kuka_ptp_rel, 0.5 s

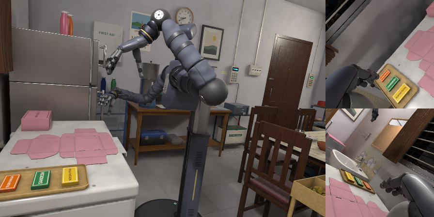R joints 26 42 -37 113 101 -42 -51, 459 -35 1004, 15 62 -77, 18 74 64, 96, tips 15 -12 123, 21 106 124, 4 106 125, -13 107 122, -28 104 102. L joints -44 81 95 122 96 -102 24, 339 434 1250, 0 0 -100, -100 0 0, 96, tips 25 7 125, 21 -107 124, 4 -108 125, -13 -107 121, -28 -104 102. Torso joints 743. Base. Camera 313 1218 1281, -15 -97 -19, -99 13 10

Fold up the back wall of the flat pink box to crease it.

L: GRIP(29.4)
L: SET_thumb({thumb_x 14.3, thumb_y -91.8, thumb_z -49.4})
L: SET_index({index_x 4.3, index_y -26.7, index_z -22.2})
L: SET_middle({middle_x -0.1, middle_y -36.3, middle_z -18.2})
L: SET_ring({ring_x -5.2, ring_y -33.9, ring_z -20.1})
L: SET_little({little_x -11.1, little_y -17.9, little_z -16.8})
